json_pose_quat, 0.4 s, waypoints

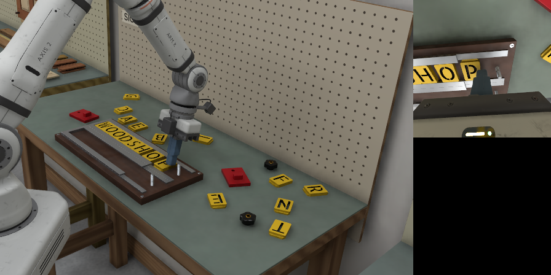R 376 -312 47, -17 15 -97, -67 -74 0, 0. Base. Camera -721 -470 651, 90 6 -43, 9 -99 6
{"arm": {"position": [0.376, -0.312, 0.047], "rotation": [0.043, -0.927, 0.356, 0.106], "gripper": 0.000}, "base": [0.000, 0.000, 0.000]}

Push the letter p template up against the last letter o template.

{"arm": {"position": [0.369, -0.319, 0.038], "rotation": [0.044, -0.927, 0.356, 0.108]}}
